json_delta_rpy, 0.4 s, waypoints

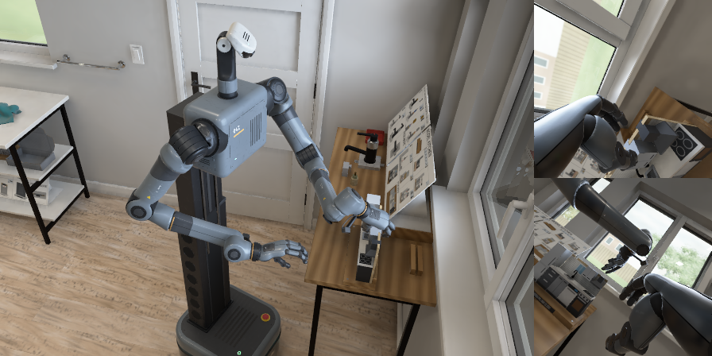R 399 -110 1034, 61 37 -70, 61 36 71, 63, tips 17 7 124, 27 86 125, 6 86 125, -16 86 121. L 600 112 1097, -10 44 -89, -95 -30 -4, 44, tips 17 -16 124, 26 -77 125, 6 -77 124, -13 -40 66. Base. Camera 885 -1121 2240, -41 68 -61, 85 53 2

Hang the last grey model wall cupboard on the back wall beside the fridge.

{"right": {"position": {"x": -0.1, "y": 0.6, "z": 0.1}, "rotation": {"roll": -0.1, "pitch": 0.0, "yaw": 0.0}, "thumb": {"thumb_x": -0.1, "thumb_y": -0.2, "thumb_z": 0.0}, "index": {"index_x": 0.3, "index_y": -0.4, "index_z": -0.1}, "middle": {"middle_x": 0.0, "middle_y": 0.1, "middle_z": 0.0}, "ring": {"ring_x": -0.3, "ring_y": -0.1, "ring_z": -0.1}}, "left": {"position": {"x": -74.7, "y": 123.8, "z": 30.9}, "rotation": {"roll": 2.4, "pitch": 1.3, "yaw": 0.4}, "grip": 0.61, "thumb": {"thumb_x": -1.0, "thumb_y": 6.9, "thumb_z": 0.0}, "index": {"index_x": 1.0, "index_y": -7.9, "index_z": 0.0}, "middle": {"middle_x": 0.0, "middle_y": -7.9, "middle_z": 0.0}, "ring": {"ring_x": -0.2, "ring_y": 0.0, "ring_z": -0.7}}}
